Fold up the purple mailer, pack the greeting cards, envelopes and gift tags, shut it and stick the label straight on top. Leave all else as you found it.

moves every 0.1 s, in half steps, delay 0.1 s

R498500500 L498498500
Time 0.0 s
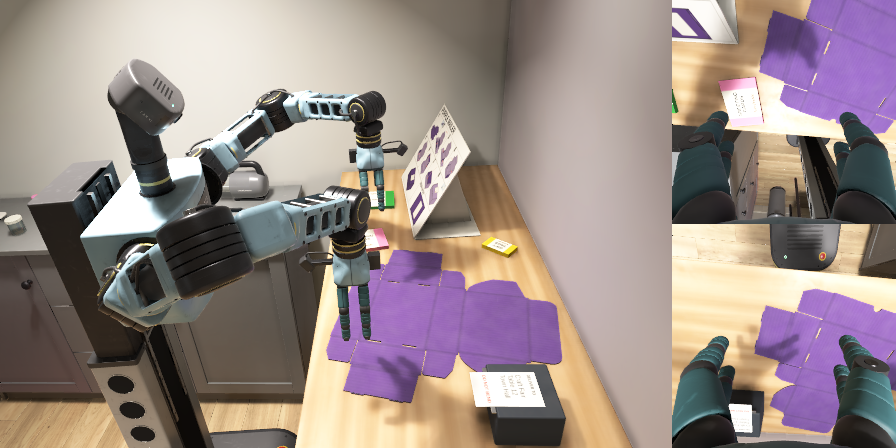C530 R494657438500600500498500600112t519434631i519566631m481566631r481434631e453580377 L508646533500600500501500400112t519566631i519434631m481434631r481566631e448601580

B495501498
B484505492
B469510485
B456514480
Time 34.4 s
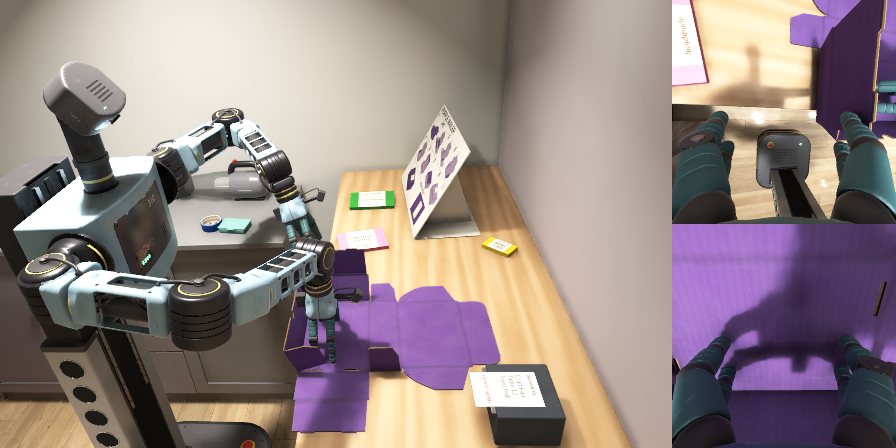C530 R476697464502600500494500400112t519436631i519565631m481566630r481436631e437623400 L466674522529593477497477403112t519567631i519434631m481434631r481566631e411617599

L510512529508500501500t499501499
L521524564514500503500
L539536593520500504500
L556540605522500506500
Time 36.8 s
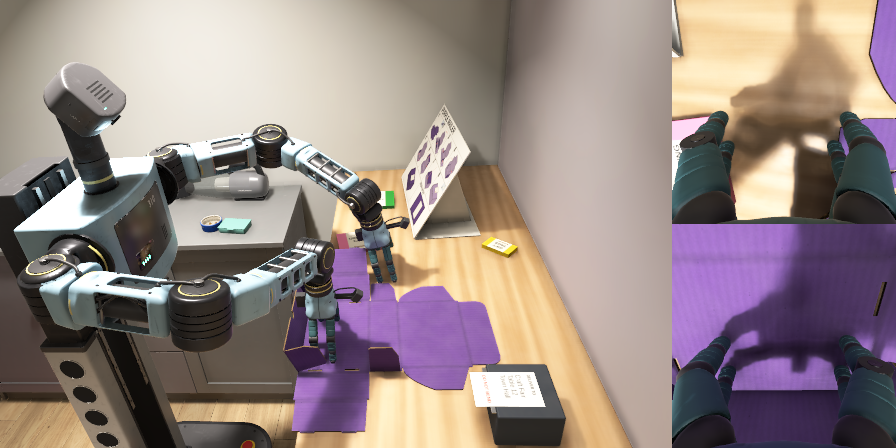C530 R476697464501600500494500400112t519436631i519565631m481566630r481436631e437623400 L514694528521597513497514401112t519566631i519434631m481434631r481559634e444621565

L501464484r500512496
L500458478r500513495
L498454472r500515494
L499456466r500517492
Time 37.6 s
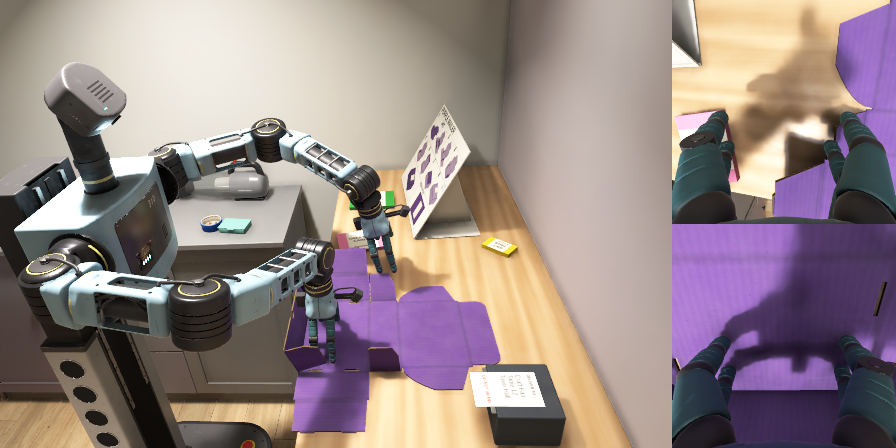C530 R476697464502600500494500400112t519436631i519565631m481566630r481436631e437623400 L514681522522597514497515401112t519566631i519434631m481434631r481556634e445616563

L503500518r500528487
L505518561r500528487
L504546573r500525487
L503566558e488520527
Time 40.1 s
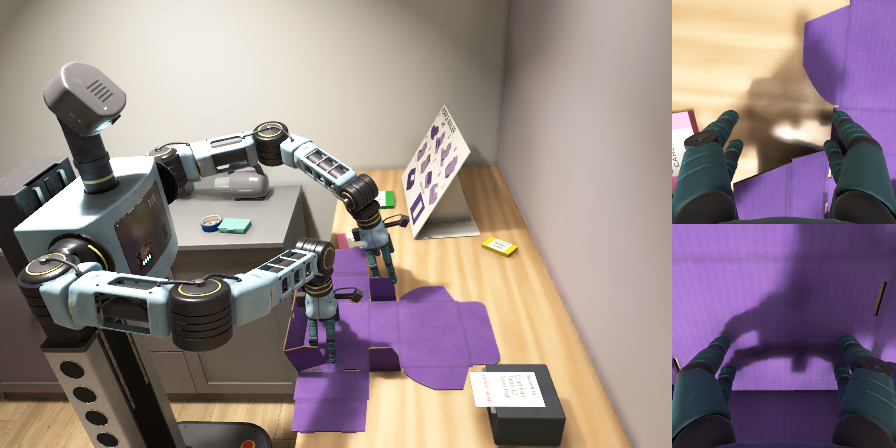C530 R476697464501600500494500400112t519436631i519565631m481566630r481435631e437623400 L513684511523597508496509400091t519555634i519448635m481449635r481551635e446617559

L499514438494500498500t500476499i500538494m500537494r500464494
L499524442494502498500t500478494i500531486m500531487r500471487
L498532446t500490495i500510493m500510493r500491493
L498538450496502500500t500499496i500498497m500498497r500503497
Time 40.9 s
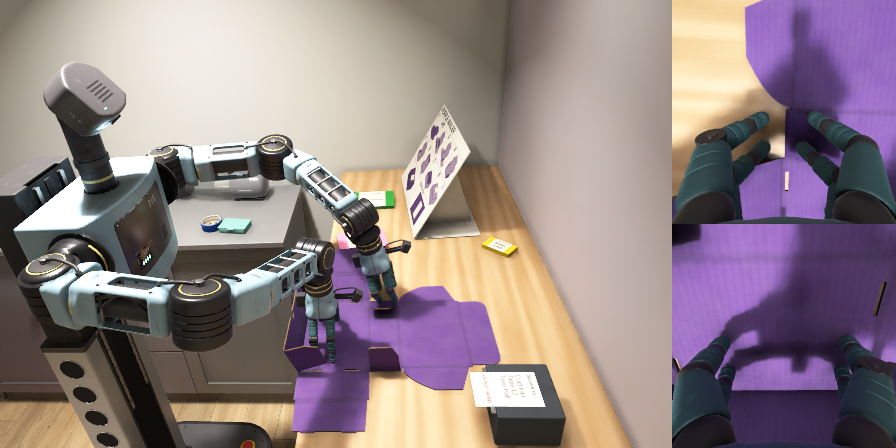C530 R476697464502600500494500400112t519436631i519565631m481566630r481435631e437623400 L512693494524597503496504400049t519536632i519471631m481471631r481527631e449622548

Lt500507499i500488499r500520499
Lr500519498
Lr500518498
L502500498i500499500r500516499
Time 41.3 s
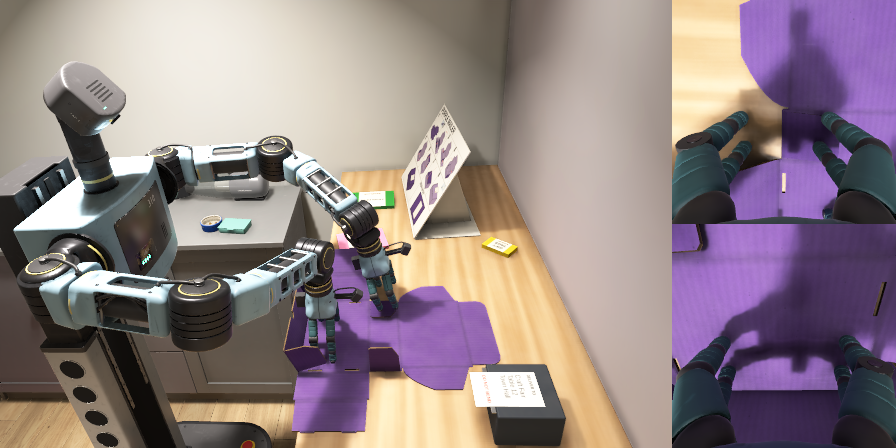C530 R476697464502600500494500400112t519436631i519565631m481566630r481435631e437623400 L512693493524597502495503400076t519546631i519455631m481454631r481543630e449623547

L501472492r500514499
L501438486t500495500i500504500m500504500r500500501
L499418484i500507500m500507500r500488501
L497422488500500502500t500491500i500514500m500514500r500478501
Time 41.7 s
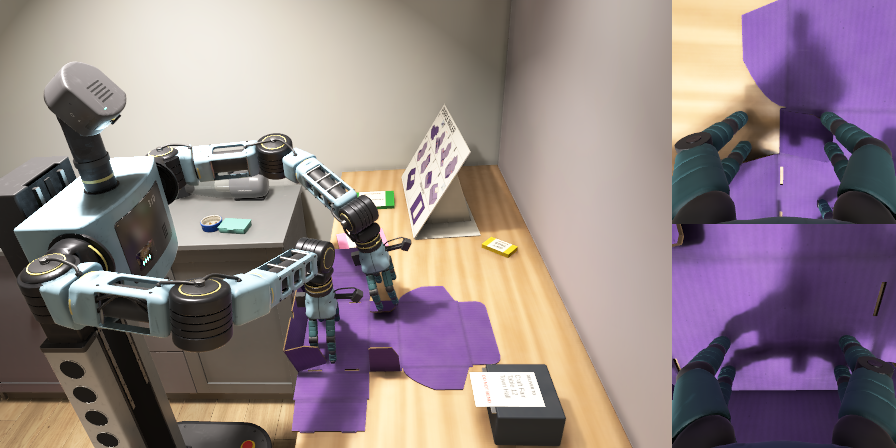C530 R476697464501600500494500400112t519436631i519565631m481566630r481435631e437623400 L512687492524597502495504400073t519544631i519455631m481455631r481553630e449621547

L496444496501500508500t500487499i500520498m500520498r500472498
L496466504501500514500t500487499i500518498m500518498r500477498
L495486508501498518500t500498500i500499500m500499500r500499500
L495498510501500518500t500500501i500497501m500497501r500503501
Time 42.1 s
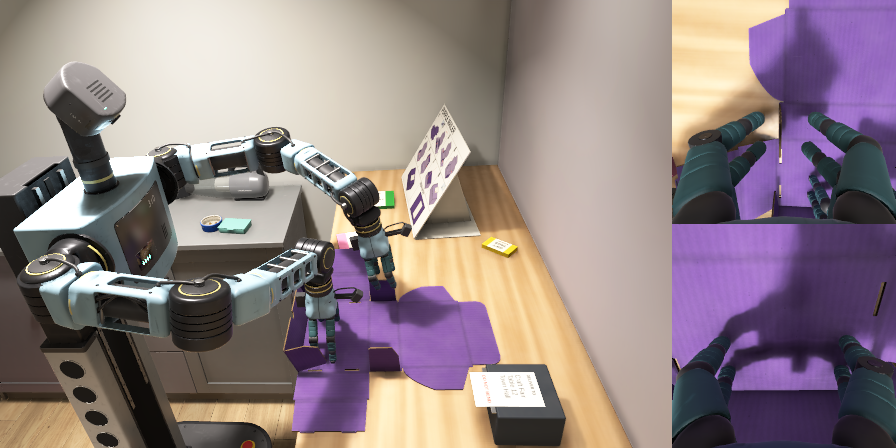C530 R476697464502600500494500400112t519436631i519565631m481566630r481435631e437623400 L511678492519598503495504400041t519531630i519474630m481474630r481526630e449616546

L495510508501500514500t500500501i500495501
L497520508501500512500t500495501i500503501m500503501r500498501
L500530506t500495500i500503500r500497500
L502536504502500506500t500498499i500505499m500504499r500495499
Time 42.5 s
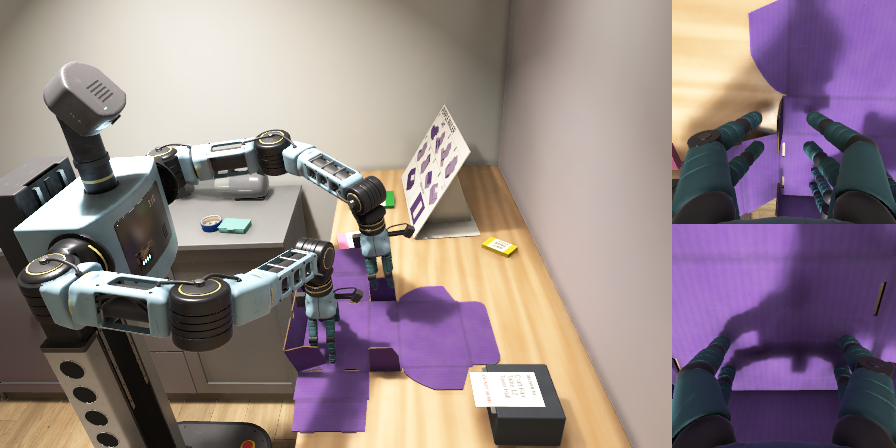C530 R476697464502600500494500400112t519436631i519565631m481566630r481435631e437623400 L510680493511599503495504400043t519530631i519470631m481470631r481530631e450617545

L500540502502500506500t500493498i500512497m500512497r500487497
L502542502502500506500t500495500i500505500m500505500r500495500
L502542502500500506500i500503501r500497501
L502540502500500506500t500497501i500502501m500502501r500498501
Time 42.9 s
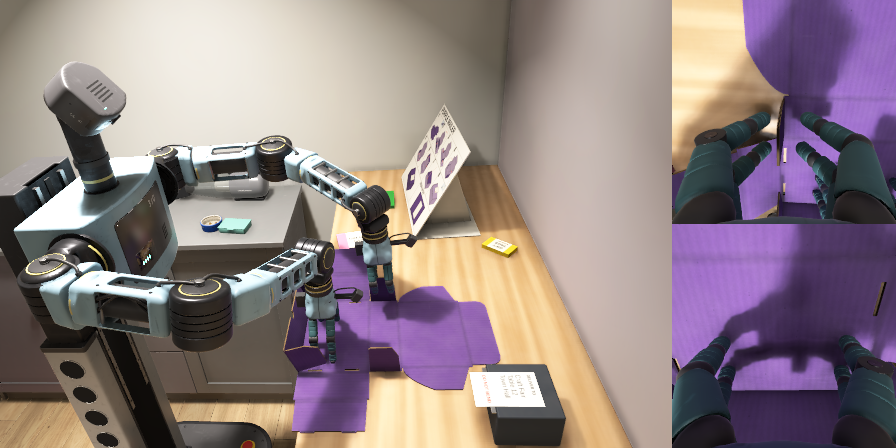C530 R476697464502600500494500400112t519436631i519565631m481566630r481435631e437623400 L510686494508600504495504400029t519524630i519478630m481478630r481521630e450620542

L500528502i500500501m500500501r500500501
Lt500496499i500506499m500506499r500494499
Lt500498500i500501500m500501500r500499500
Lt500496499i500506498m500506498r500494498
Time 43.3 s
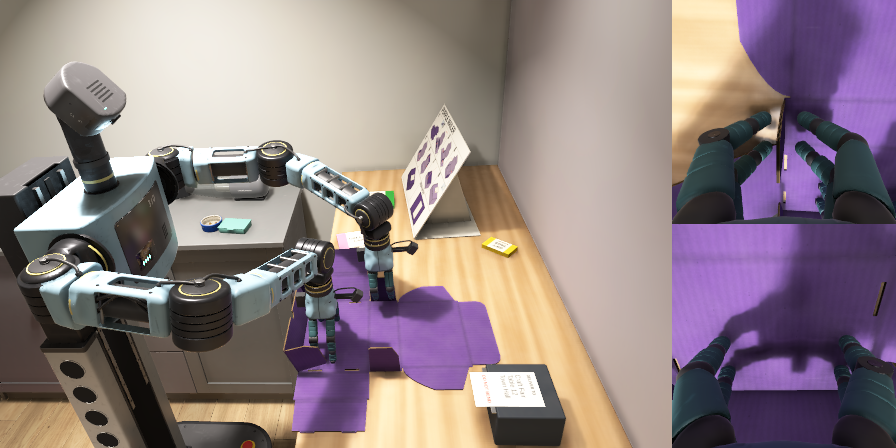C530 R476697464502600500494500400112t519436631i519565631m481566630r481435631e437623400 L510690494505600503495504400024t519521631i519480631m481480631r481520631e450623541

Lt500497501i500503501m500503501r500497501
Lt500496501i500503501m500504501r500497501
Lt500497501i500503501r500497501
Lt500495500i500504500m500504500r500496500
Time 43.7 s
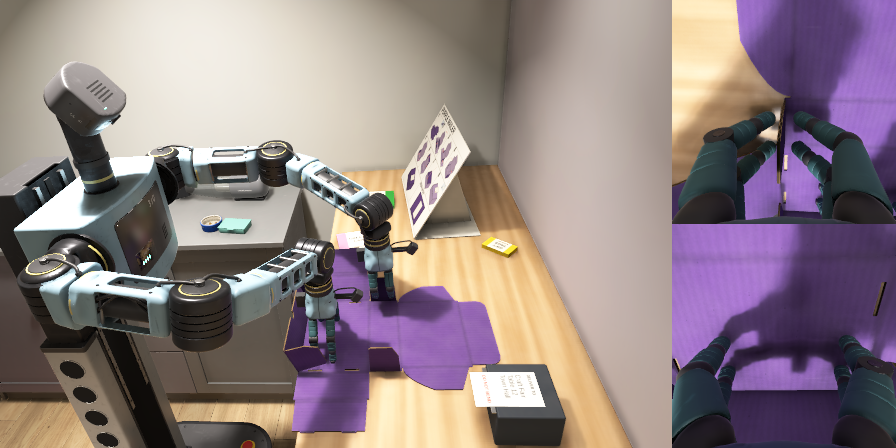C530 R476697464502600500494500400112t519436631i519565631m481566630r481435631e437623400 L510690494506600503495504400017t519517631i519484631m481484631r481516631e450623541

Lt500494500i500505500m500505500r500495500
Lt500494500i500505500m500505500r500495500
Lt500494500i500505500m500505500r500495500
Lt500494500i500505500m500505500r500495500
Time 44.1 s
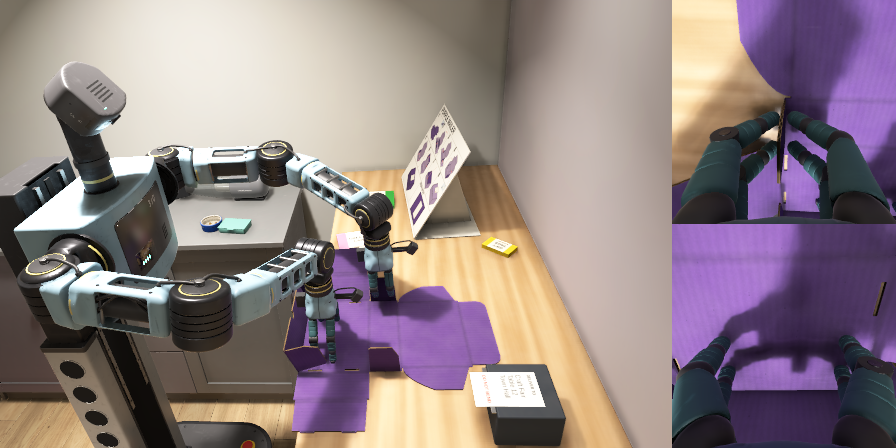C530 R476697464502600500494500400112t519436631i519565631m481566630r481435631e437623400 L510690494506600503495504400005t519510631i519489631m481489631r481511631e450623541

Lt500494500i500505500m500505500r500495500
Lt500499500i500503500m500501500r500495500
Lt500495497i500507496m500508496r500494497
Lt500490494i500515492m500516492r500487493
Lt500485492i500521488m500522488r500481489
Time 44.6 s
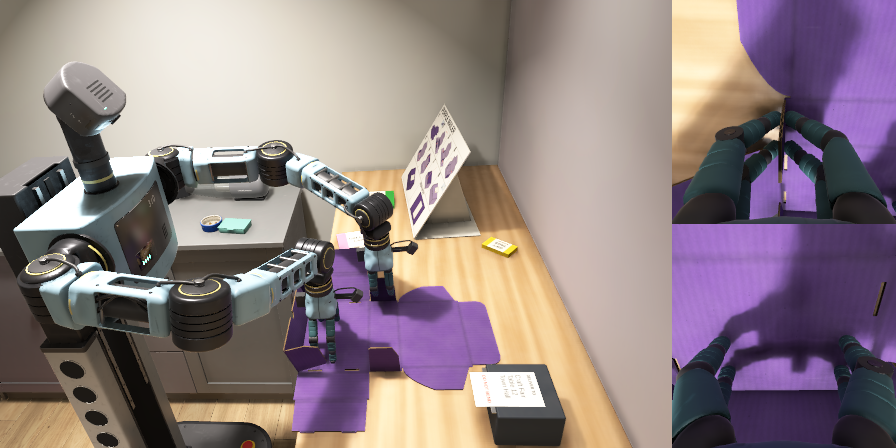C530 R476697464502600500494500400112t519436631i519565631m481566630r481435631e437623400 L510690494506600503495504400000t519507632i519491632m481491632r481507632e450623541

Lt500486493
Lm500520489
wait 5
L494488502502500506500
L484476501501500512500
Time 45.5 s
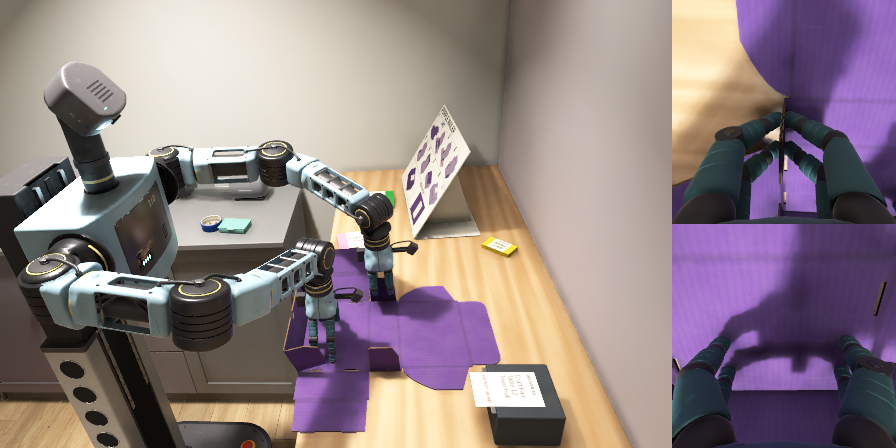C530 R476697464502600500494500400112t519436631i519565631m481566630r481435631e437623400 L510691494505600503495504400000t519506631i519492631m481492631r481506630e450623541

L476468500501500518500
L468464501500500520500
L462466501500500520500
L458470501502500520500
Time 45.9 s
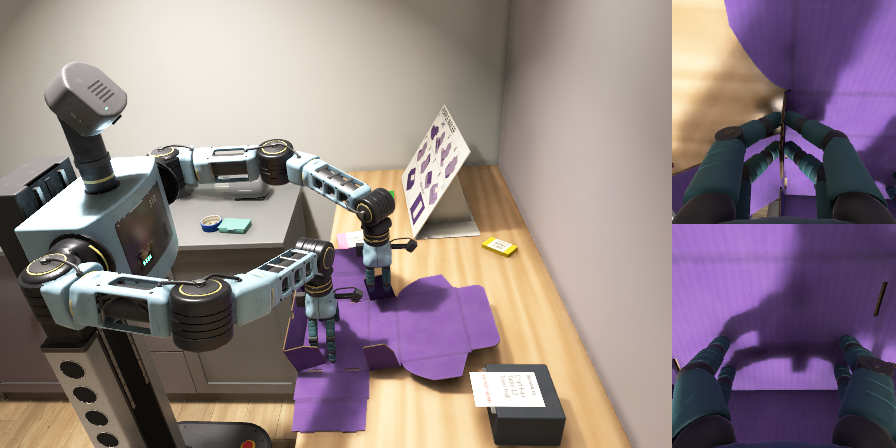C530 R476697464502600500494500400112t518436631i519565631m481566630r481435631e437622400 L507687494498600504494504400000t519506631i519493630m481492631r481506631e450622541

L458476501501500510500
L458484501500498496500e495480544
L458492501500498478500e491476565
L458498501499500466500e486472573
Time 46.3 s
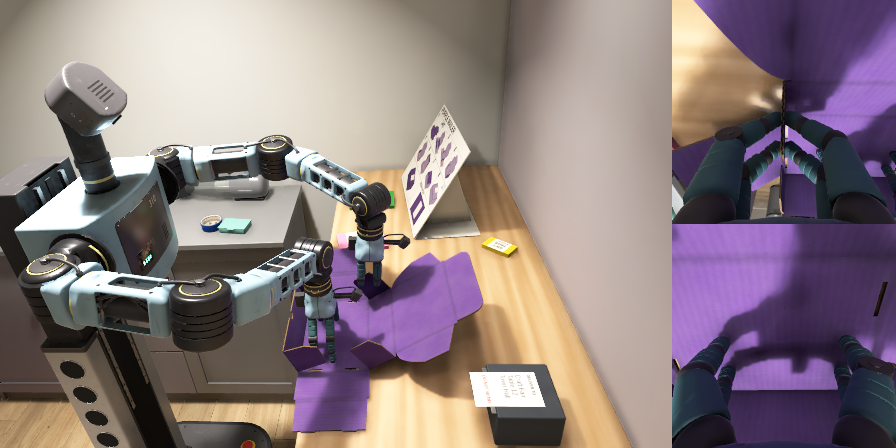C530 R476697464502600500495500400112t518436631i519565630m481566630r481435631e437622400 L501684495494600504495504400000t520506631i519492631m481492631r481506631e450620545

L458502501497500458500e482478575
L458506501497500456500
L458510499496500454500
L460512499498502454500
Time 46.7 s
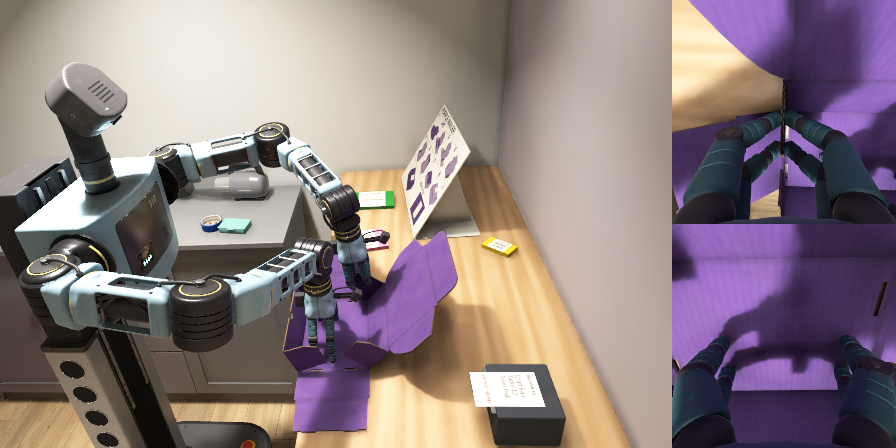C530 R476697464502600500496500400112t518436631i519565630m481566630r481435631e437623400 L496684495517598504496504400000t520506631i519492631m481493631r481506631e447616557

L460516499498502454500
L462518499497502456500
L464520499495500457500
L470524498495500459500
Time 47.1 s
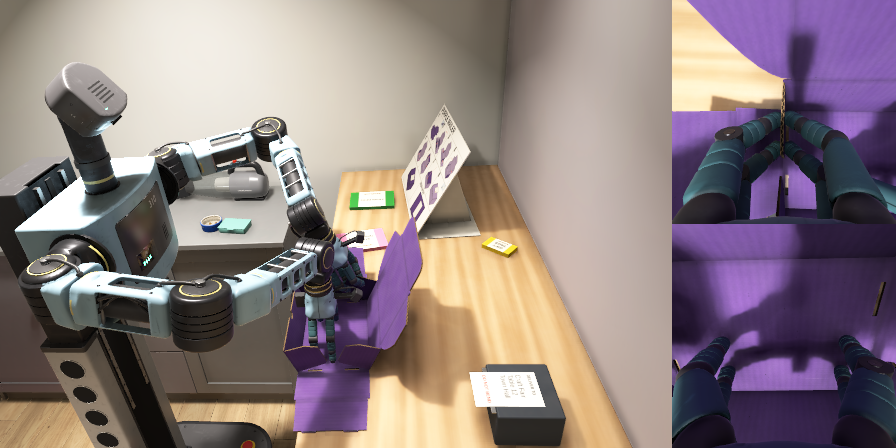C530 R476697464501600500496500400112t518436631i519565631m481566630r481435631e437623400 L492686496544590502496504400000t520506631i519492631m481493631r481506631e444615564

L476530498496500470500
L484534497498500480500t498488494
L490530497499500490500
hold
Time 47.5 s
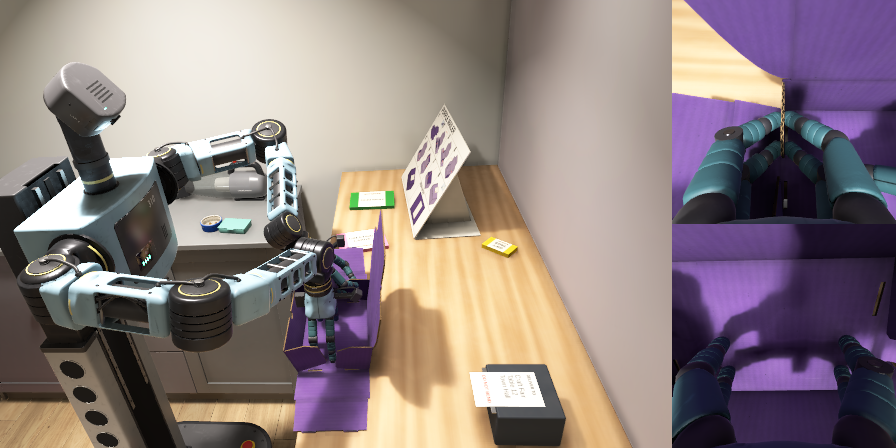C530 R476697464502600500496500400112t518436631i519565631m481566630r481435631e437623400 L489689496562578501497503400000t520505630i519492630m481493631r481506631e444618565

hold
L500516500
hold
hold
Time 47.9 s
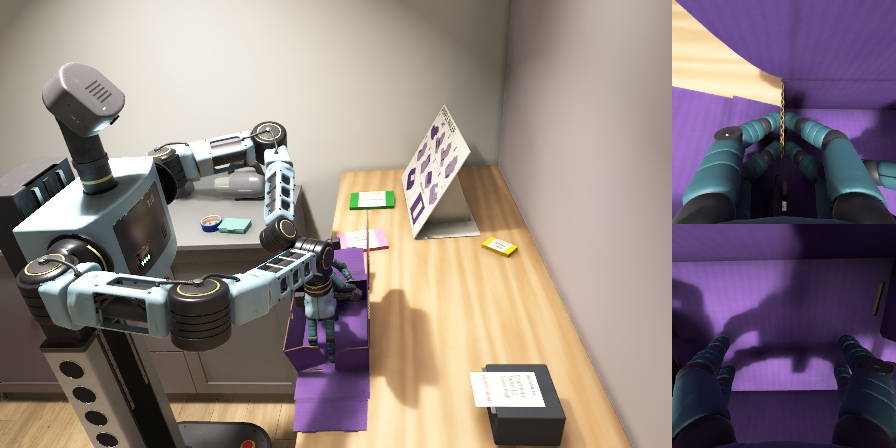C530 R476697464502600500496500400112t518436631i519565631m481566630r481435631e437623400 L488690495565576500498503400000t519505630i519492630m481493631r481506631e444619565

R500496496500502496500
R500462494499502492500t500503501i500496501m500494501r500506501
R501422492499502488500t500508502i500489503m500488503r500513503
R501392488499500486500t500512503i500481504m500481504r500520504
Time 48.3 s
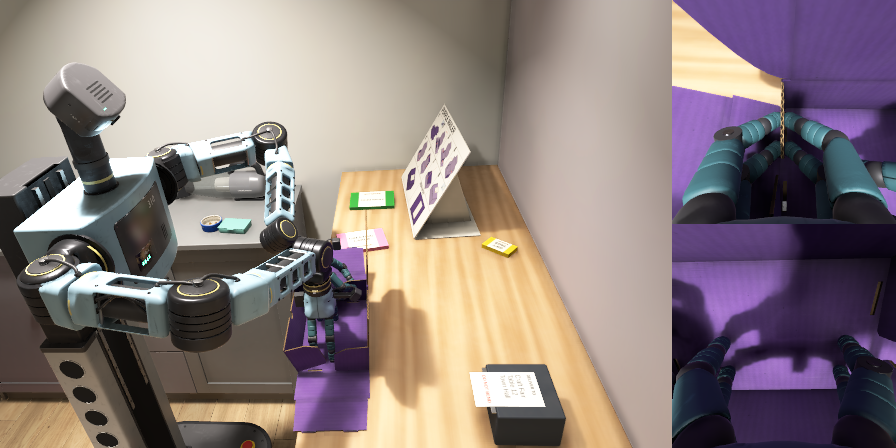C530 R475696463503600500495500400111t518437631i519564631m481564631r481436631e437622399 L488690495565576500498503400000t518505630i519492630m481493631r481506631e444619565

R502402480499500488500t500514503i500477504m500478504r500523503
R502428472499498490500t500500499i500502498m500501498r500498498e484456469
R505456464501500492500t500497497i500507496m500507496r500493496
R505474458500500494500t500496497i500509496m500509496r500492496
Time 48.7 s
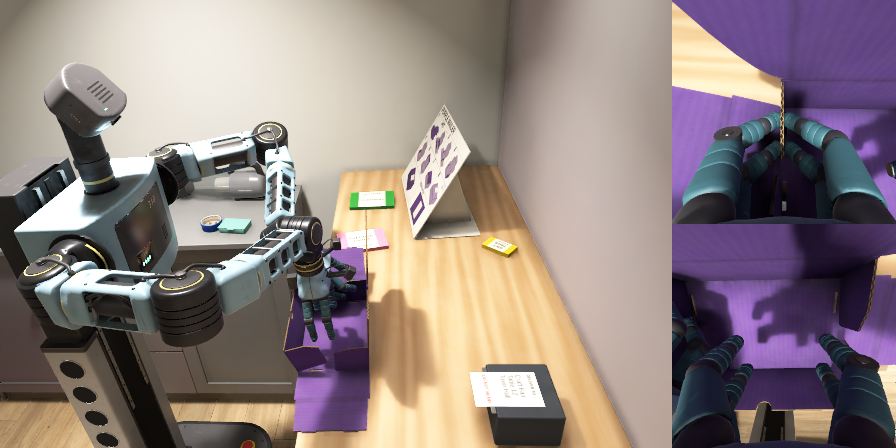C530 R476681460510599499495500400080t518449634i519545635m481545635r481456635e435614394 L488690495564577500498503400000t518505630i519492630m481493631r481506631e444619565

R506484454500500496500t500501499i500502498m500502498
R506490450498498496500t500504499i500492499m500497499r500503499
R506492448498498494500t500505500i500496500m500496500r500505500
R508492448t500510500i500491500m500490500r500506500
